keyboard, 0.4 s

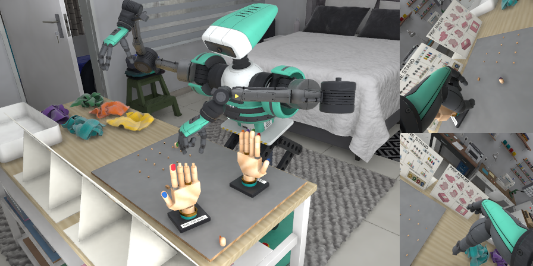R -334 318 1310, -1 100 1, -72 0 -69, 96, tips 15 -12 123, 21 106 124, 4 106 125, -13 107 122, -28 104 102. L -56 545 994, -1 100 1, 100 1 1, 24, tips 15 -20 125, 15 -74 125, 6 -43 75, -10 -40 66, -22 -39 59. Base. Camera 1512, -3 44 90, 100 6 0

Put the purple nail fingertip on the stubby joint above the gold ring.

L> a6 f23 w29 e16 j1
